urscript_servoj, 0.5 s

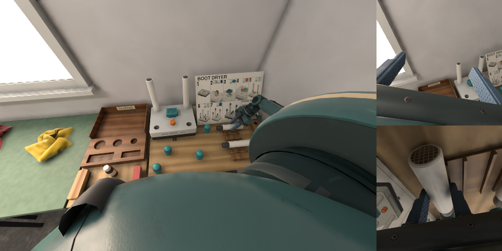R joints 5 57 -8 57 92 -73 -99, 375 -534 811, 20 42 -89, -90 43 -1, 34. L joints 69 39 -12 133 -115 88 9, 424 144 1418, 80 -57 -18, -59 -71 -38, 110. Torso joints 495. Base. Head -32 50. Camera 95 -40 1418, 54 -33 -77, -52 -85 0
servoj([0.0851, 0.9968, -0.1443, 0.9925, 1.6037, -1.2661, -1.7213]) # right
rq_move(175) # right
servoj([1.2022, 0.6747, -0.2092, 2.3232, -2.0054, 1.5300, 0.1643]) # left
rq_move(0) # left
set_torso([0.495])
set_base([0.000, 0.000, 0.0000])
set_head([-0.5521, 0.8797])

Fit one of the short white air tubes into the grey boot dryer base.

servoj([-0.0310, 1.0841, -0.0758, 1.1855, 1.6220, -1.2411, -1.6669]) # right
rq_move(196) # right
servoj([1.2010, 0.6754, -0.2078, 2.3236, -2.0046, 1.5296, 0.1638]) # left
set_base([0.000, 0.000, 0.0001])
